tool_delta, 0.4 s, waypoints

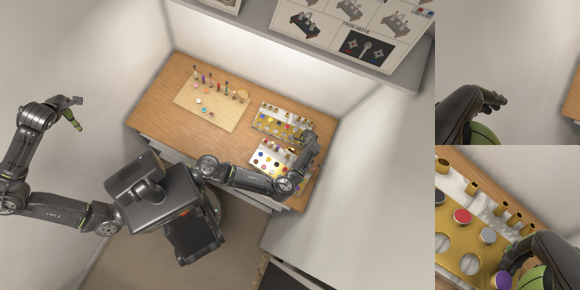R 476 1262 455, 0 100 0, 42 0 91, 23, tips 15 27 124, 24 64 126, 6 65 126, -10 43 56, -22 42 51. L -522 768 376, 0 100 0, 47 0 -88, 96, tips 15 12 123, 21 -106 124, 4 -106 125, -13 -107 122, -28 -104 102. Base. Camera 1304, 0 95 32, 100 0 0

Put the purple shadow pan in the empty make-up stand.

R500500500500500500508t500495500i500505500m500505500r500500500l500500500 L500500500500500500500 B500500500
